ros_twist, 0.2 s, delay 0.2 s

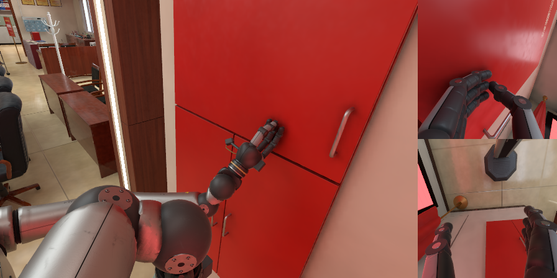R 335 -254 1425, 1 0 -100, 1 100 0, 126, tips 0 -75 145, 23 74 147, 0 74 147, -23 74 147. L 797 -97 1597, 70 -15 70, -71 -13 69, 0, tips 0 10 145, 23 -2 146, 0 -3 146, -23 -2 146. Camera 230 -396 1879, 62 62 -48, 73 -68 6

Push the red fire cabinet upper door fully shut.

right_twist: {linear: {x: 0.006, y: 0.000, z: -0.001}, angular: {x: 0.00, y: 0.00, z: 0.00}}
right_gripper: {position: 0.126}
right_thumb: {thumb_x: 0.000, thumb_y: 0.000, thumb_z: 0.000}
right_index: {index_x: 0.000, index_y: 0.000, index_z: 0.000}
right_middle: {middle_x: 0.000, middle_y: 0.000, middle_z: 0.000}
right_ring: {ring_x: 0.000, ring_y: 0.000, ring_z: 0.000}
left_twist: {linear: {x: -0.114, y: 0.010, z: -0.034}, angular: {x: 0.00, y: 0.00, z: 0.00}}
left_gripper: {position: 0.003}
left_thumb: {thumb_x: 0.000, thumb_y: 0.024, thumb_z: 0.007}
left_index: {index_x: 0.000, index_y: -0.025, index_z: 0.003}
left_middle: {middle_x: 0.000, middle_y: -0.029, middle_z: 0.007}
left_ring: {ring_x: 0.000, ring_y: -0.025, ring_z: 0.005}
